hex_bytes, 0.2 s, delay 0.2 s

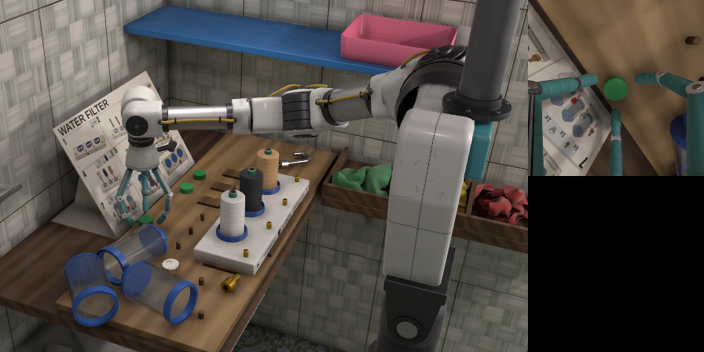R -250 880 1316, 0 100 0, 15 0 -99, 59, tips 0 -35 199, 32 18 200, -31 18 200. Base. Camera 1702, 2 50 87, 100 -5 0

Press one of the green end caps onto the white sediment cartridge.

800800800800800800C578008148058008008008127F9805800800800
